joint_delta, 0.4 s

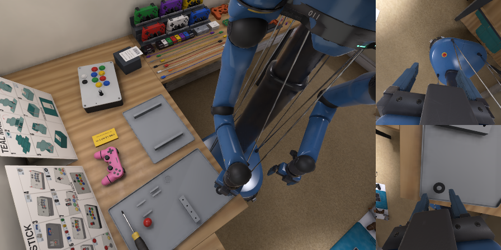R joints -29 4 109 0 -112 35, 403 -35 848, 1 0 -100, -10 -100 0, 51. L joints 0 -40 120 0 -80 0, 179 215 722, 0 0 -100, 0 -100 0, 94. Torso joints 676. Base. Camera 664 -151 1734, -45 -15 -88, -46 89 8

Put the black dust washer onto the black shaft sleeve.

R500492500500506497500 L498499500500501502500 B500500500
